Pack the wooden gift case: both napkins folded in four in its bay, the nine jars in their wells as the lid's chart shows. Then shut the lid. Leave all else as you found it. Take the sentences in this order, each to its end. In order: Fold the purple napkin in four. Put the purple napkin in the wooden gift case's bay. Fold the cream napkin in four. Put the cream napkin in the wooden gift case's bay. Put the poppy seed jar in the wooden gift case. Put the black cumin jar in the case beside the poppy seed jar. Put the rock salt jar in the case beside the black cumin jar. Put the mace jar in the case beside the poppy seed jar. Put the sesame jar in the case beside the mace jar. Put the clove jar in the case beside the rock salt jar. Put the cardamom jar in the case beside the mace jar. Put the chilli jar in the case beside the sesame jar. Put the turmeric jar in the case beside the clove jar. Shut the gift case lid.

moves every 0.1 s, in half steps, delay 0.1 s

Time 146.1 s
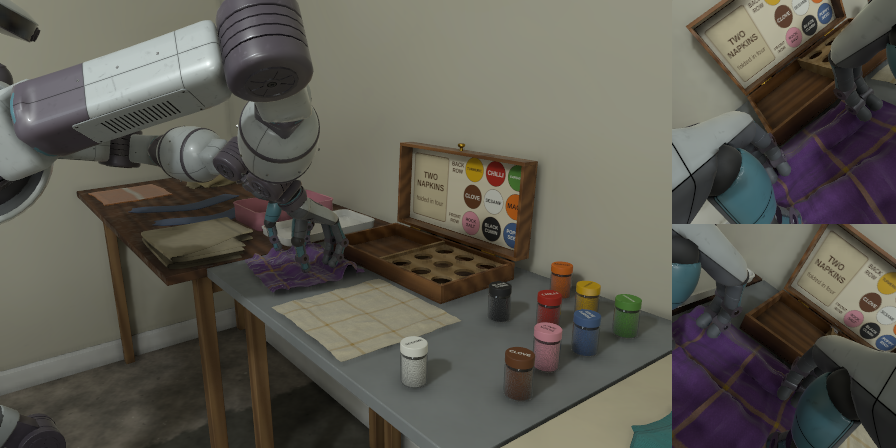C516 R483613565500600500580500560043t521526653i530590654m506590655e474497452 L464614602500600500408500461042t521473653i530410655m506410654e345557659

R500508500t500495500i500504500m500504500 L500510500t500504500i500496500m500496500
R500512500t500499500i500501500m500501500 L500512500t501501500i500499500m500499500
R500516500t500496500i500504500m500504500 L500516500t501504500i500496500m500497500
R500520500t500499500i500501500m500501500 L501518502t500501500i500499500m500499500
R500520500t500496500i500504500m500504500 L500520500t500505500i500496500m500496500
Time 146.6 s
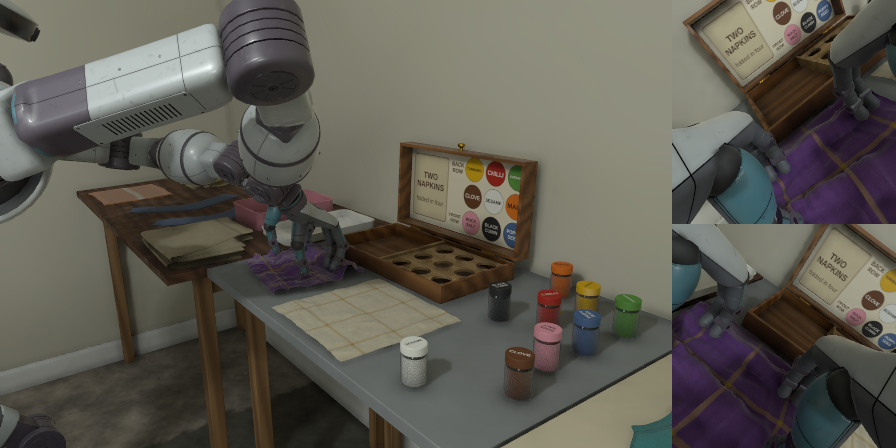C516 R483616565500600500580500560050t521523653i530593655m505594655e474499452 L464616602500600499408500461049t521476653i530407655m506407654e345559658

R500516500 L500518500
R500512500 L500512500
R500508500 L500508500
R500508500 L500506500
R500510500 L500508500
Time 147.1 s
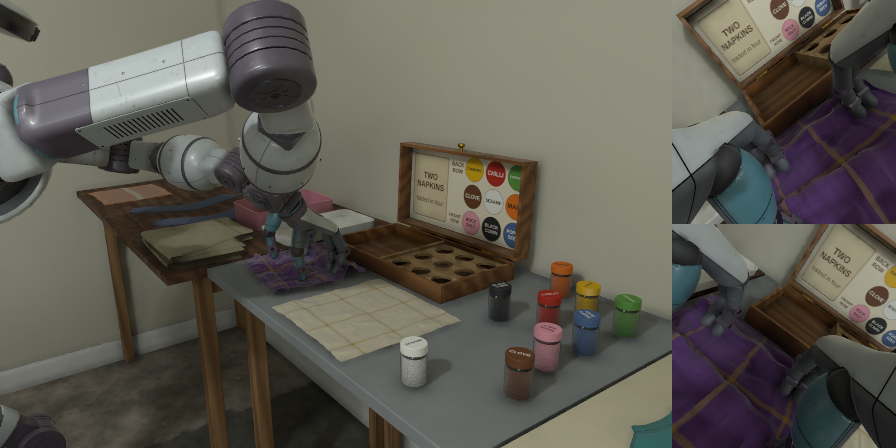C516 R483619565500600500580500560057t521519653i530597654m505597654e475501453 L464620602500600500408500461057t521481653i530403655m506403654e344561658

hold
Rm501501500 Lm500499500
Rt501499500 Lt500501500
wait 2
Rt501502500i500499500m500499500 Lt500499500i500502500m500501501
Rt501503500m499500500 Lt500497500
Rt501508500i500495500m500498500 Lt501492500i500505500m500502500
Rt501513499i500492500m500497500 Lt501487499i500508499m500504499
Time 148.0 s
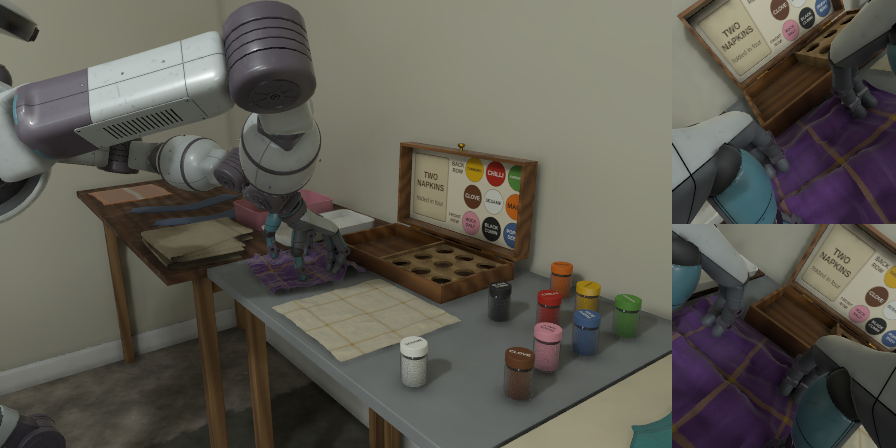C516 R483619565500600501580500560057t521519653i530597654m506597654e475501453 L464620602500600500408500461056t521480653i530404655m506403654e344561658

Rt501517498i500489499m500495500 Lt501486498i500508499m500505499
Rt501517497i500488498m500493499 Lt501487498i500508499m500505499
Rt501508499i500491499 Lt500494499i500504499m500504500
Rt500501500i500496500m500496500 Lt500500501i500502500
Rt500496501i500499501 Lt499503501
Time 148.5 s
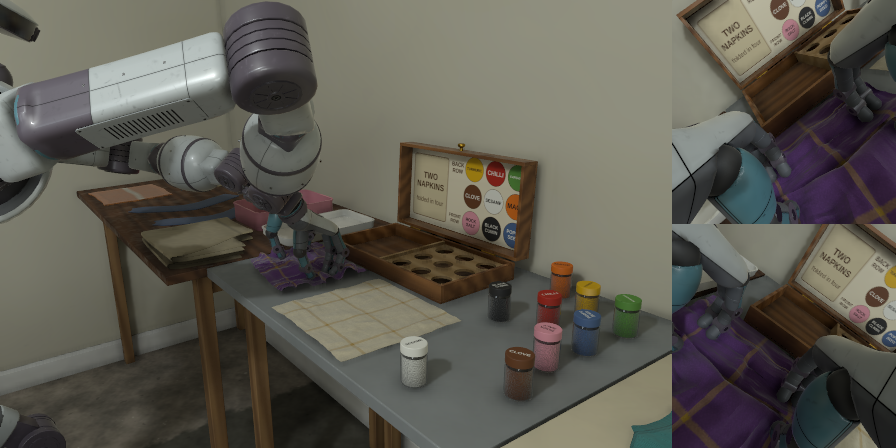C516 R484619566500600501580499560028t522538651i530585653m506589653e475501453 L464620602500600500408500461032t522465652i530414653m506410653e344561658

Rm500498501 Lm500501501
Rt500495501i500501500m500500501 Lt499505501i500499501m500500501
Rt499492501i500504500m500502500 Lt499507501i500497501m500499501
Rt499491501i500506500m500504500 Lt499508501i500496500m500498500
Rt499490502i500506501 Lt500508501i500495500m500498500
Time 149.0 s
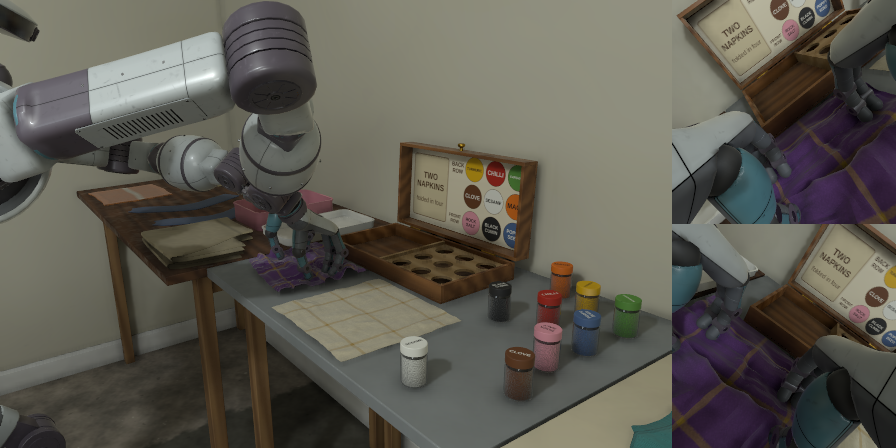C516 R483619565500600501580500560037t521531652i530588654m506589654e475501453 L464620602500600500408500461038t521470653i530412654m506410654e344561658

Rt500491501m500503501 Li500496500
Rt500492501i500503501 Lt500507501m500499501
Ri500503501m500500501 Lt500507501
Rt501500500i500501500 Lt500501500i500502500m500501500
Rt501506500i500498500m500499500 Lt500495500i500502500
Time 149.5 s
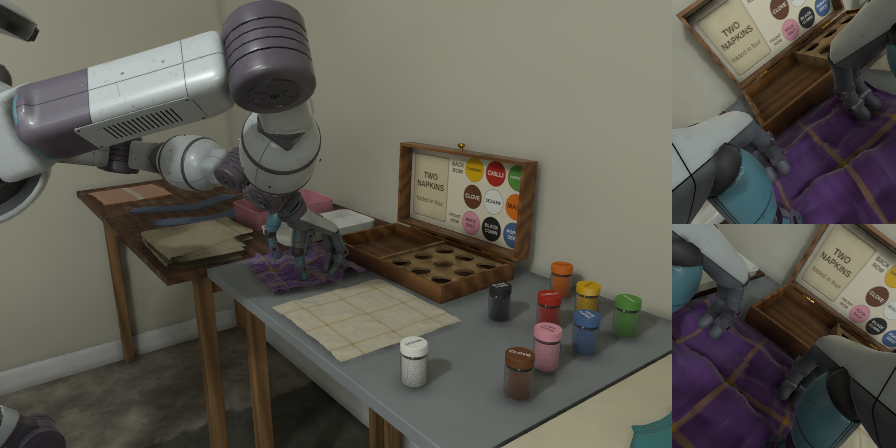C516 R483619565500600501580500560047t521523653i530590655m506591655e475501453 L464620602500600500408500461046t521475653i530408654m506409654e344561658

Rt501511499i500495499m500498499 Lt501490499i500504500m500502500
Rt501515498i500492499m500496499 Lt501486498i500506499m500503499
Rt502520496i500488498m500494499 Lt502481496i500510498m500506499
Rm500494499 Li500509498m500506499
Rt500506499 Lt500495499i500505500
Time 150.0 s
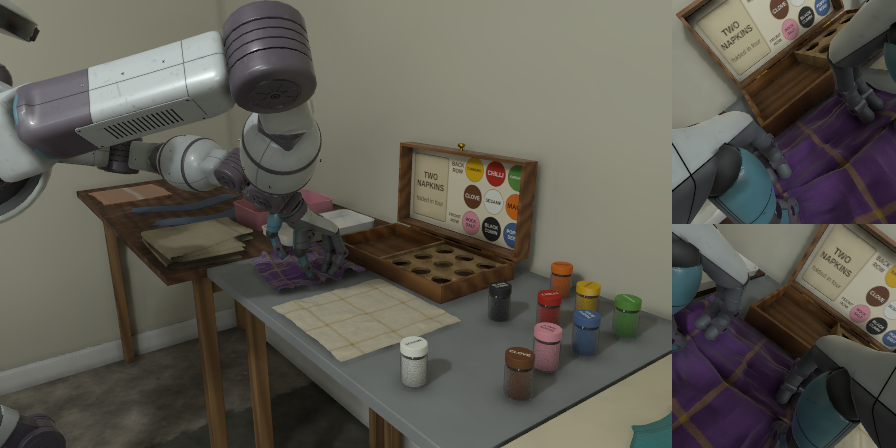C516 R484619566500600500580500560021t523542651i530581653m506586653e475501453 L464620602500600500408500461021t523458651i530418653m506414653e344561658

Rt499498501i500499500m500498500 Lt499503501i500500501
Rt499495502i500501501m500499501 Lt499505502i500498501m500500501
Rt499495502 Lt499505502
Rt499493502i500503501m500501501 Lt499506502i500497501m500499501
Rt499493502m500500501 Lt499506502i500496501m500498501
Rt499492501i500504501 Lt499509502i500498501m500500501
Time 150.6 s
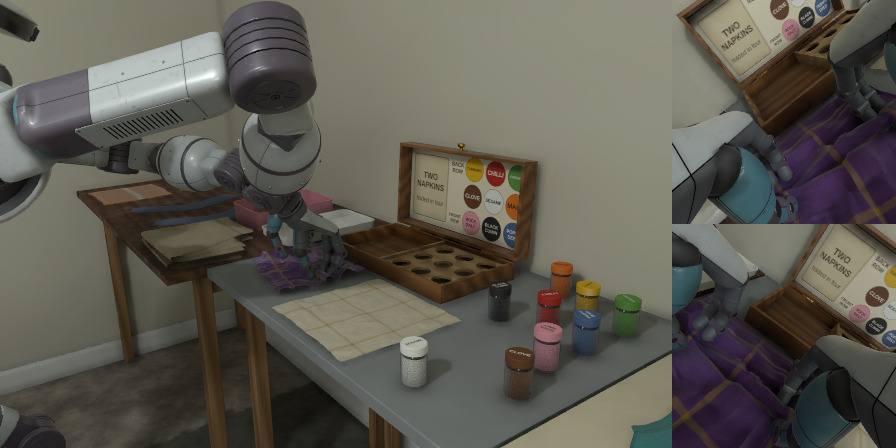C516 R484619565500600501580500560020t522541652i530579653m506583654e475501453 L464620602500600500408500461022t522460652i530419654m506417654e344561658

Rt499492501 Lt499510502m500501501
Rt500492501i500503501 Lt499510501
Rt500498501i500500501m500498501 Lt500502500i500502500m500502500
Rt500504500i500499500m500499500 Lt500497500i500501500m500501500
Rt501510498i500496499m500498499 Lt501491498i500504499m500502499
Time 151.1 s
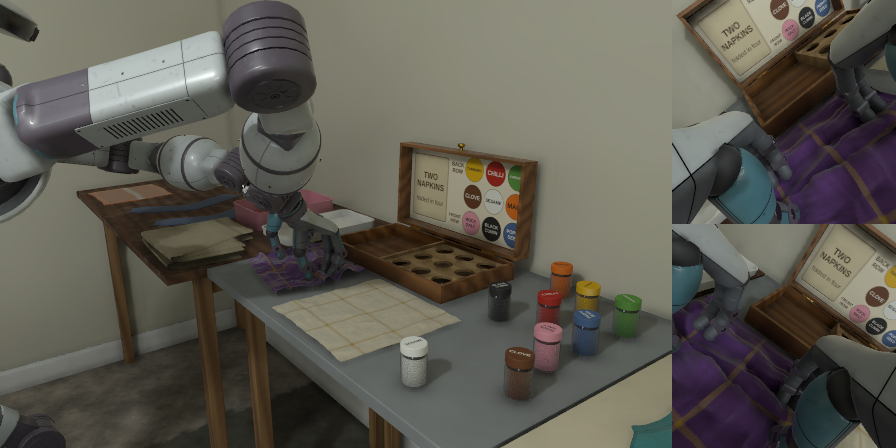C516 R484619565500600500580500560027t521534653i530581654m506582654e475501453 L464620602500600500408500461029t521467653i530417654m506417654e344561658

Rt501514497i500493498m500496499 Lt501486497i500507498m500503499
Rt502517495i500490497m500495498 Lt502481495i500511497m500505498
Rt501512497m500495499 Lt502483495i500510497m500505498
Rt500506499 Lt501490497m500504499
Rt500506498i500495499m500497500 Lt501492498i500506499m500504500
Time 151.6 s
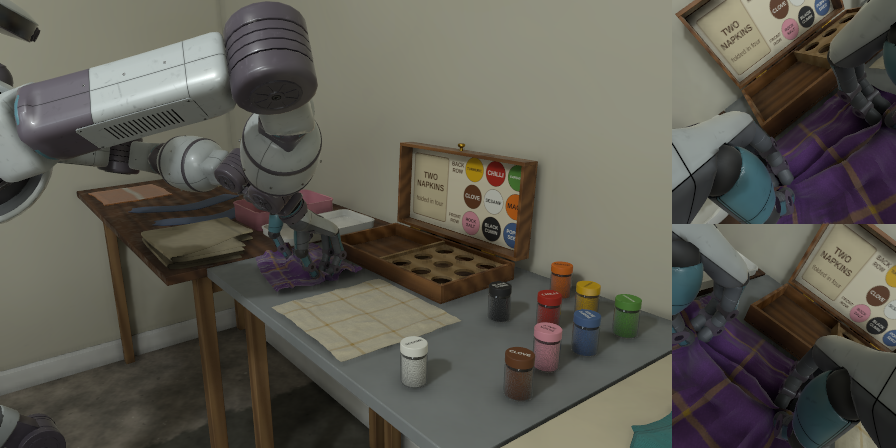C516 R484620565500600500580500560002t523552649i530572652m506576652e475501453 L464621602500600500408500461002t523448649i530428652m506423652e344561658

hold
Rt501508497i500492498m500497499 Lt501489496i499509497m500504499
Lt501489496i499509497m500504499
Rt502514495i499488496m500495499 Lt501488496i499511497m500504500
R499504498 L500502500
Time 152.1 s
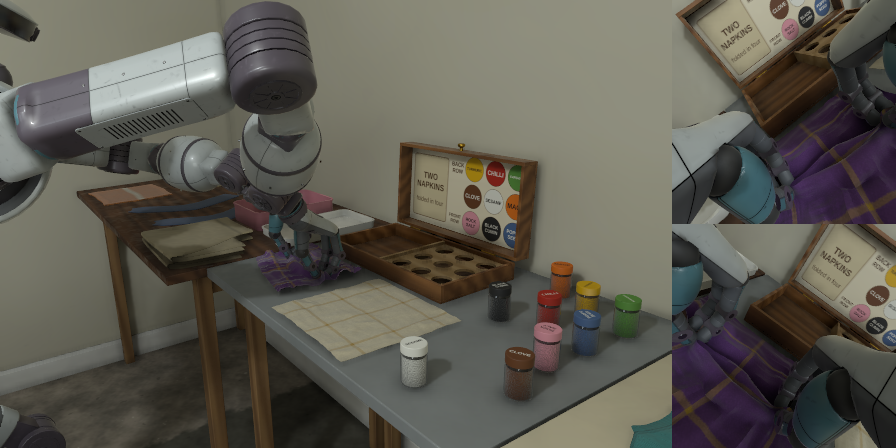C516 R484620565500600500580500560000t523553649i530571652m506572652e475501453 L464621602500600499408500461000t523447649i529428652m506429651e344561658

Rt502516493i499486495m500496499 Lt502483493i500514495m500504499
R502504499t502517493i500485495m500497499 L500502503i500515495m500504499e501492502
R502502499 Lt502481492i500516494
R500502497t502518493i500484495m500497500 L501500502m500503499
Rt502518492 Lt502480492i500517494
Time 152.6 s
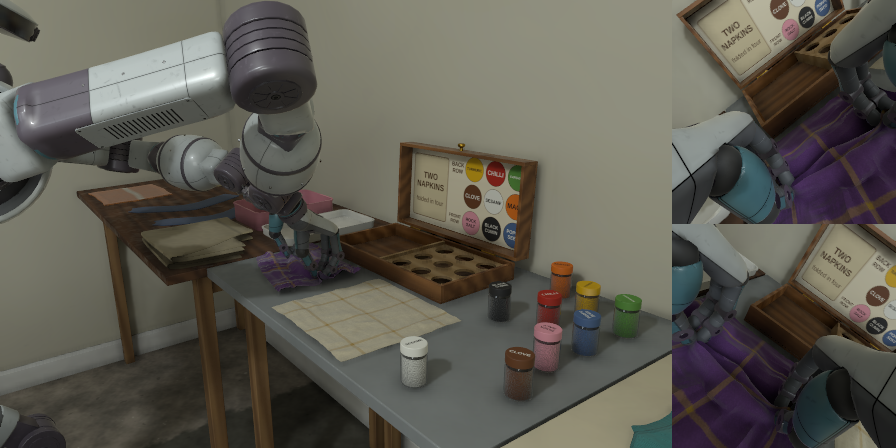C516 R484619565500600500580500560000t523554649i530571653m506568651e475501453 L464620602500600500408500461000t523446650i530428653m506433651e344560658

Rt502519492i499483494m500497499 Lm501503499
Rt502520492i499482493m500496499 Li499518493
Lt502480491i498519493m500504499
hold
Rt502520491i498481493m501496499 L500502500
Rt502521491 Lt502479490i500519492m501504498
Li500520492
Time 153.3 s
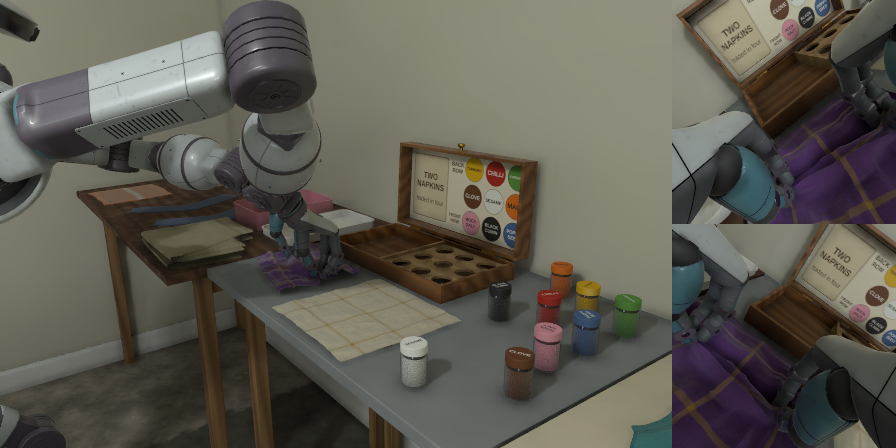C516 R483619565500600500580500560000t522554650i530571654m506565652e475501453 L464620602500600500408500461000t522446650i529428654m506434652e344560658

R502504499i499480492m500496498
Rt503522490
R502502499 L500500500
R502498499 L500496500
R502494499 L500492500
R500490500 L500488500
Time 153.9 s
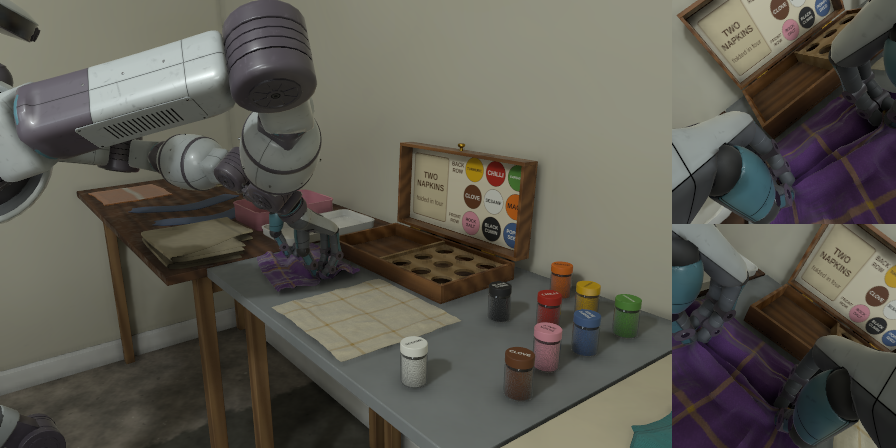C516 R484619565500600500580500560000t522554651i529571654m506565652e475501453 L464620602500600499408500461000t523446651i530428654m507434652e344560658

R500484500 L500484500
R500482500 L500482500
R500478500 L500480500
R500476500500500497500 L500476500502500499500
R500472500 L500470500503500497500
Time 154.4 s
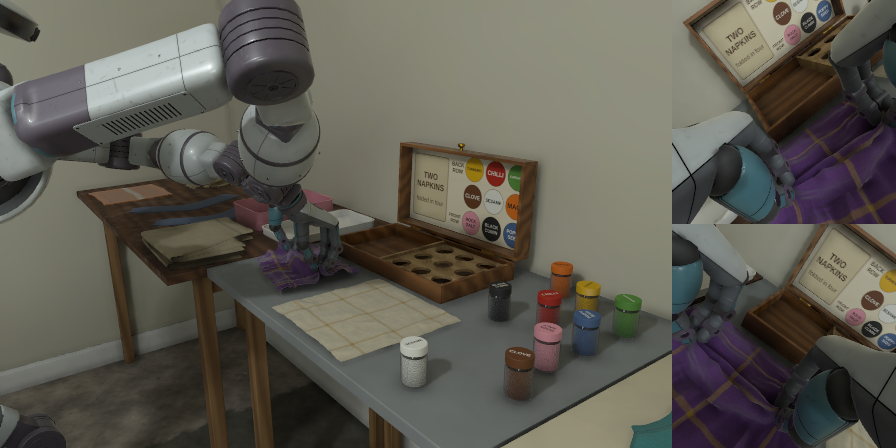C516 R484614565500600500580499560000t522554651i529571654m506565652e474497451 L464615602500600500408500461000t523446651i530428654m507434652e345558659

R500468500503500497500 L499466498502500496500e499480506
R500462500503500497500 L499460498
R500458500 L497458500500500497500
R500454500500500497500 L499454498
R500454500500500497500 L497454500502500499500
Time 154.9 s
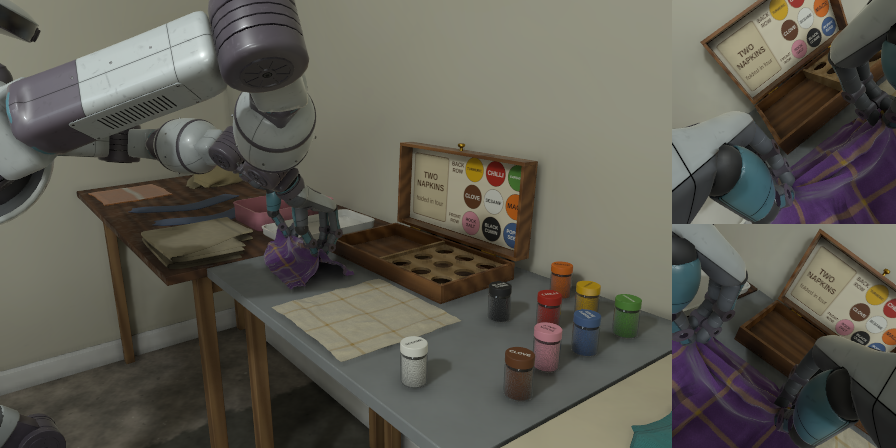C516 R484603565503600502580497560000t522554651i529571654m506565652e472492448 L464604602503600501408503461000t523446651i530428654m507434652e344553660

R500454500503500497500 L499454498503500497500
R500454500 L499454498e501474504
R500454500500500497500 L499456498500500497500e503472503
R501456502500500497500 L500456500500500497500
R501462502502500496500 L498462501500500497500
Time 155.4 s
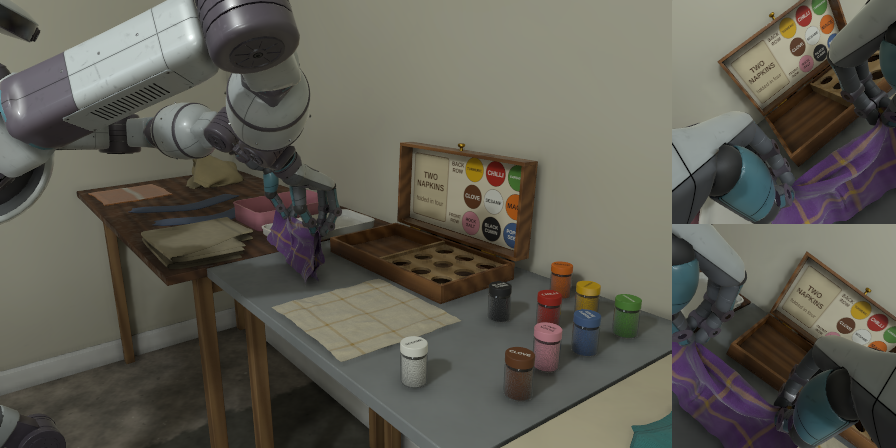C516 R484592565505600503580494560000t522554651i529571654m506565652e469487445 L464593601505600502408506461000t523446651i530428654m507434652e344548661

R501462502 L500460500502500496500
R500464500503498497500 L499464498502500496500
R500466500503498497500 L497466497502500496500
R502466499503498495500 L496468498502500496500
R501466502 L499466498502500496500e498478504
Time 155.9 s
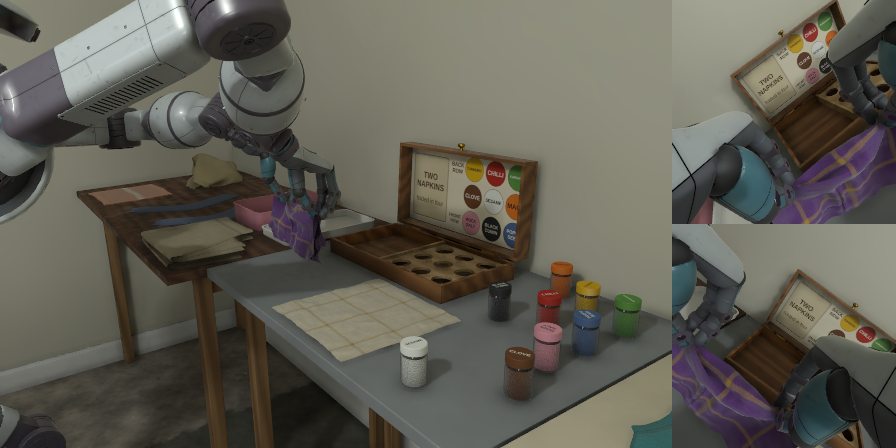C516 R484583565508600506579490560000t522554651i529571654m506565652e467483441 L463584601509600504408510461000t523446651i530428654m507434652e344544661

R501468502503500497500 L499466498502500496500
R501468502503500497500 L499468498502500496500
R502476499502498496500 L497476500502500496500
hold
R498498501 L500498500
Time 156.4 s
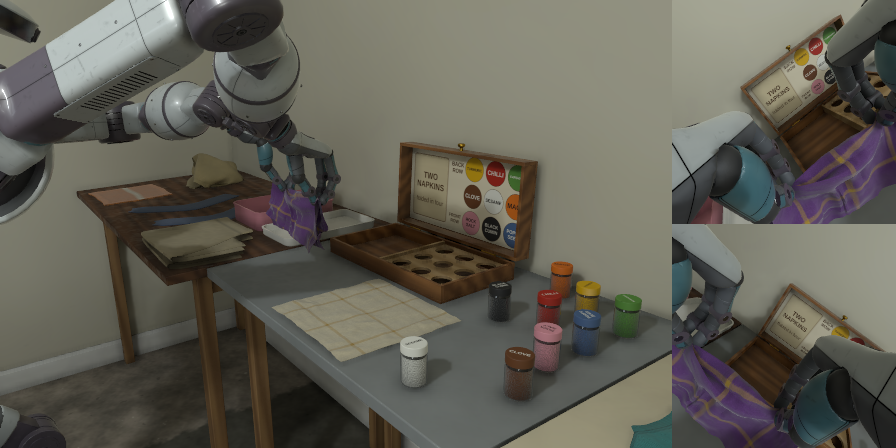C516 R484575565511599508578486561000t522554651i529571654m506565652e465480438 L463576601513599505409514462000t523446650i530428654m507434652e344540662

hold
hold
hold
R500500500
hold
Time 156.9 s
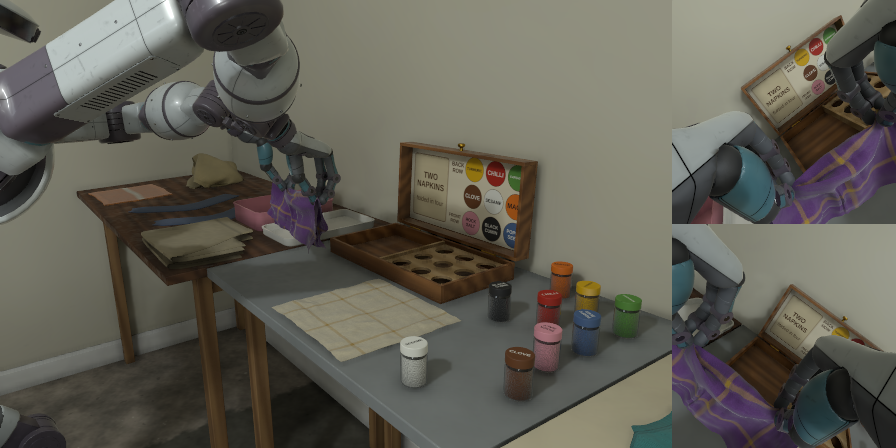C516 R484575566511599508578486561000t522554651i529571654m506565652e465480438 L463576601513599505409514462000t523446650i530428654m507434652e344540662

hold
hold
hold
hold
hold
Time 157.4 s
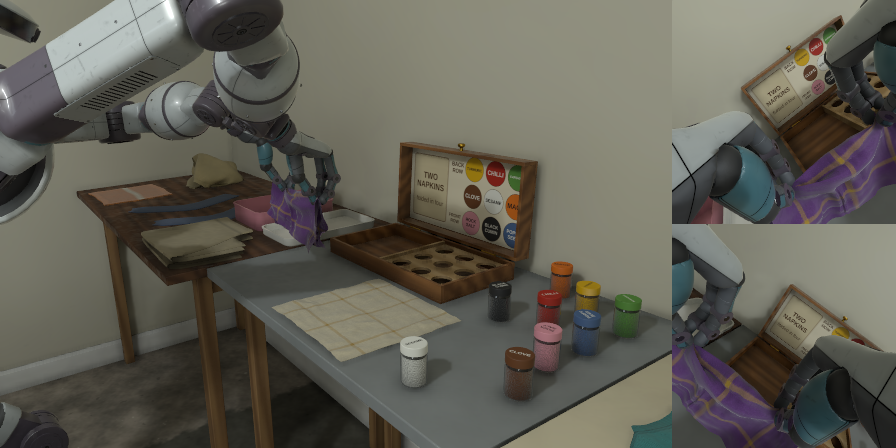C516 R484575566511599508578486561000t522554651i529571654m506565652e465480438 L463576601513599505409514462000t523446650i530428654m507434652e344540662

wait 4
B501499500
B508496500
B521490500
B535483500
B546478500
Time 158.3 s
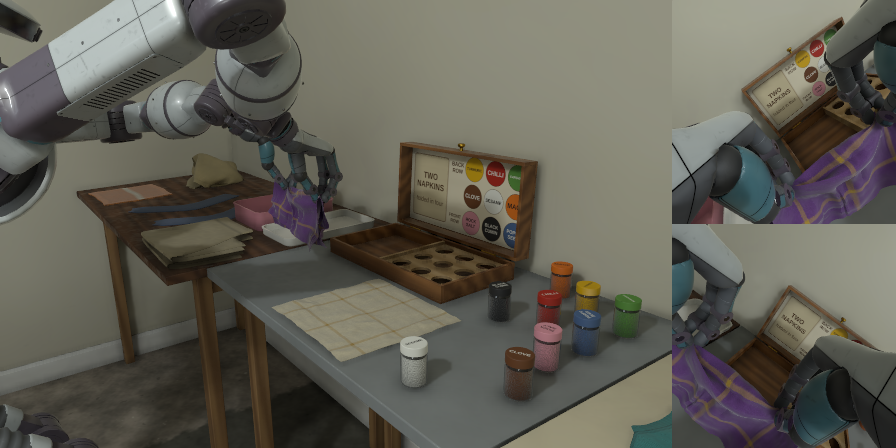C516 R489574566512599508578485561000t522554651i529571654m506565652e473480439 L467575602514599506409515462000t523446650i530428654m507434652e352540664

B552475499
B554474499
B551475500
B544478500
B533484500
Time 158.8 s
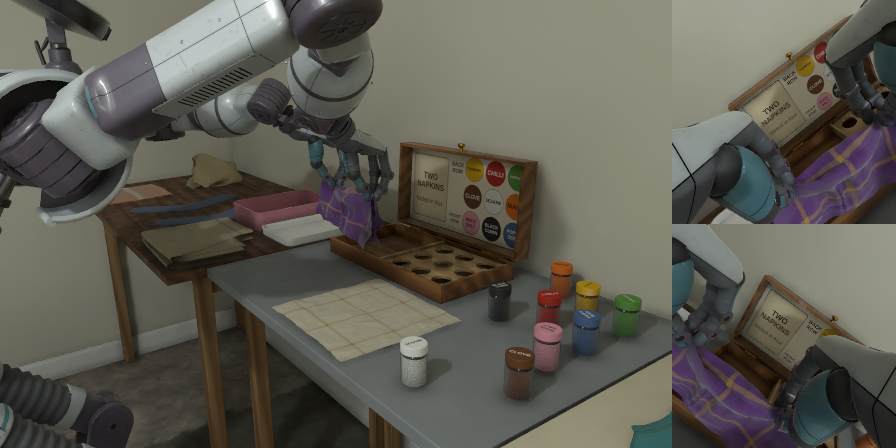C516 R517576571511599508578486561000t522554651i529571654m506565652e497480443 L496576606513599505409514462000t523446650i530428654m507434652e376540668

B519490500
hold
hold
hold
hold
